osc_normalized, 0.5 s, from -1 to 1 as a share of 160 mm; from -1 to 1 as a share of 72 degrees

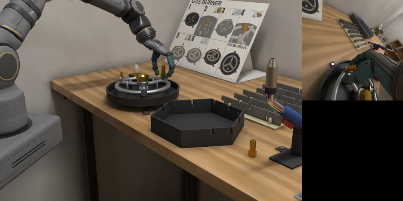R 501 -278 925, 0 0 -100, -30 -95 0, 30, tips 12 18 104, 18 61 105, 3 61 105. Base. Camera -659 -649 1255, 89 32 -33, 33 -94 -2

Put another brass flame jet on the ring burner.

[0.005, 0.007, 0.263, 0.000, 0.000, 0.008, 0.31, 0.005, 0.014, 0.000, 0.000, 0.000, 0.000, 0.000, -0.013, 0.000, 0.000, 0.000, 0.000]
